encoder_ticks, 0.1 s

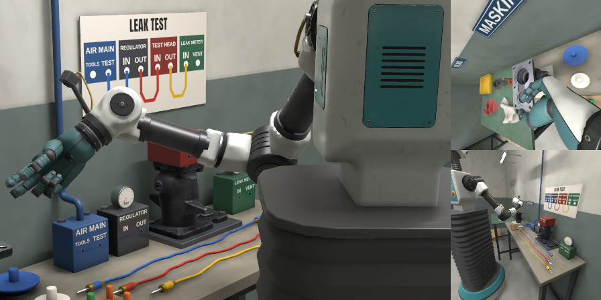R joints 12 35 97 -116 59 -95, 535 -190 1081, 39 89 -22, 63 -44 -65, 20, tips 16 31 123, 23 65 124, 6 66 124, -10 40 65, -21 39 59. Torso joints 451. Base. Camera 230 1004 1411, -3 -97 -22, -100 3 1
2190,2444,3148,724,2719,966,20,16,31,123,23,65,124,6,66,124,-10,40,65,-21,39,59,451,0,0,2048

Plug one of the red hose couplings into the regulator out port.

2135,2438,3124,798,2613,1091,32,15,23,124,24,70,126,6,71,125,-10,40,66,-21,39,60,451,0,0,2048
